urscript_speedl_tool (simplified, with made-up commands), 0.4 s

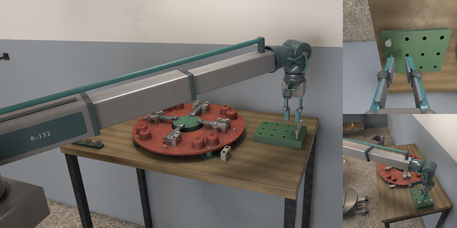R 362 558 1138, 0 100 0, -89 0 45, 22. Camera 1468, -4 41 91, 100 9 0

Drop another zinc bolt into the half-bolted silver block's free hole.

speedl(in_tool([-0.006, -0.014, 0.022, 0.00, 0.00, 0.00]), a=5)
rq_move(197)
